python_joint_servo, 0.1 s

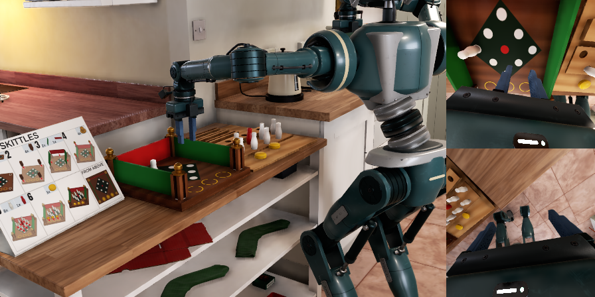R joints 120 41 -93 108 -63 98 -112, 389 -150 1049, 0 0 -100, 0 -100 0, 110. L joints 72 110 -80 103 -86 81 7, 261 585 859, 0 1 -100, 24 -97 -1, 35. Torso joints 306. Base. Camera -1144 1167 1295, 85 -43 -30, -46 -89 -4
right.servo_j([2.095, 0.719, -1.629, 1.890, -1.103, 1.718, -1.946])
right.gripper.move(0.110)
left.servo_j([1.252, 1.916, -1.403, 1.792, -1.504, 1.417, 0.124])
left.gripper.move(0.035)
torso.move(0.306)
base.move(0.000, 0.000, 0.000)

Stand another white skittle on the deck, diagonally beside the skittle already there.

right.servo_j([2.094, 0.720, -1.629, 1.891, -1.104, 1.717, -1.946])
left.servo_j([1.248, 1.886, -1.382, 1.926, -1.519, 1.425, 0.210])
